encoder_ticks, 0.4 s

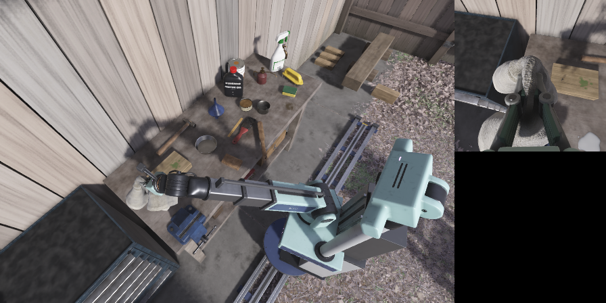R joints -31 121 105 107 -26 -73 -152, 730 293 1365, 80 -1 -59, -1 -100 0, 6. Torso joints 667. Base. Camera 247 494 2174, 25 -48 -84, -91 -41 -4
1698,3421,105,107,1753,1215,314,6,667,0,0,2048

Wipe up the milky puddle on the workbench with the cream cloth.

1698,3421,105,107,1755,1215,312,6,667,-31,-118,2083
